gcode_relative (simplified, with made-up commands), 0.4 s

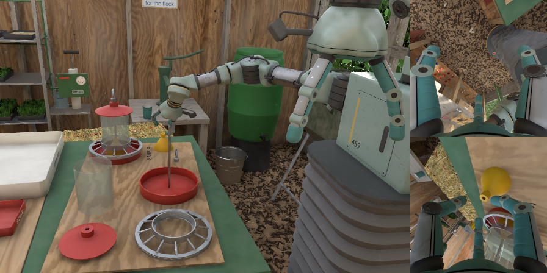R 559 -670 118, 20 -54 -82, 67 69 -29, 51, tips 0 -34 146, 29 17 146, -29 17 147. L 369 261 468, 0 0 -100, 0 -100 0, 142, tips 0 82 147, 71 -41 147, -71 -41 147. Base. Camera 618 672 616, -16 -91 -37, -99 15 5

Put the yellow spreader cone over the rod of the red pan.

T1 G91 G1 X1.2 Y0.6 Z-32.1 A0.0 B0.0 C0.0 S51.2
